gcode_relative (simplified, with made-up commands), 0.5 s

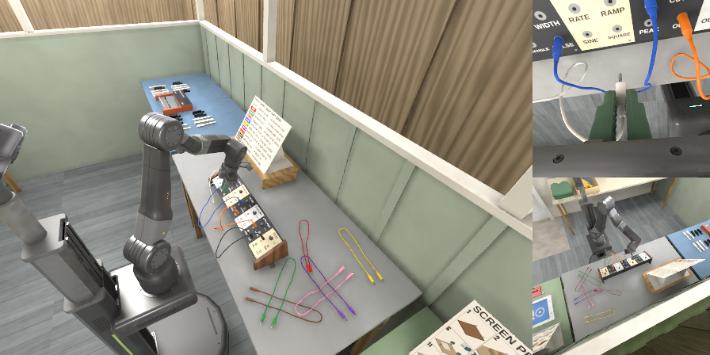R 427 220 161, -31 6 -95, -10 -99 -3, 9. Base. Camera 164 -660 1012, 37 66 -65, 88 -47 2

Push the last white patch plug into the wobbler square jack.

G91 G1 X18.5 Y-1.3 Z-43.7 A0.3 B-0.2 C0.9 S0.0
